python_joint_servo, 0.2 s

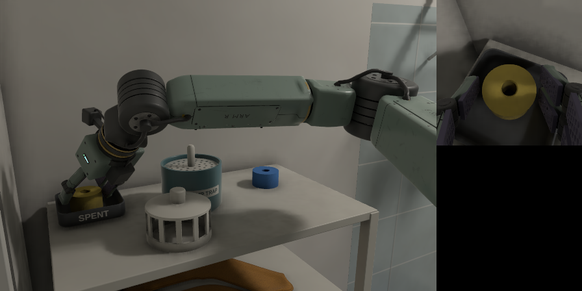R joints 28 98 -84 113 -121 68 64, 774 307 40, 63 35 -69, 48 -88 -1, 65. Torso joints 569. Camera 113 299 278, 91 -34 -25, -35 -94 -1
arm.servo_j([0.485, 1.713, -1.472, 1.970, -2.105, 1.187, 1.122])
arm.gripper.move(0.065)
torso.move(0.569)

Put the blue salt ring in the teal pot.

arm.servo_j([0.487, 1.748, -1.423, 1.954, -2.044, 1.208, 1.093])
